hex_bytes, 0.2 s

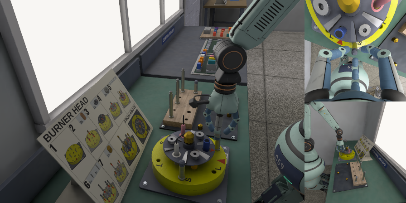R 188 469 584, -2 100 -1, 38 1 92, 33, tips 0 -24 146, 21 12 146, -21 13 147. Base. Camera 1448, -3 51 86, 100 5 0

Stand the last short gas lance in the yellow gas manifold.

86E8FF6AD800800800C44800800800800800800800800800800800800
